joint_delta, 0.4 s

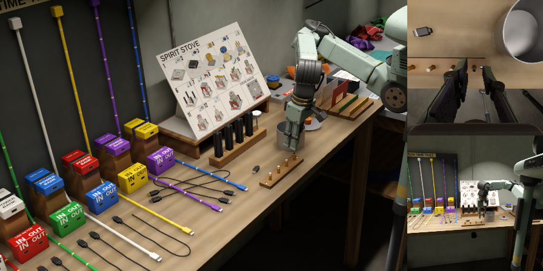R joints -3 109 -74 127 -73 96 -57, 380 342 940, 17 2 -98, 18 -98 1, 24. Torso joints 618. Base. Camera -483 1326 1703, 70 -52 -49, -63 -78 -8

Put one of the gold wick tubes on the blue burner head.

R496491491505486495505500 B500500500
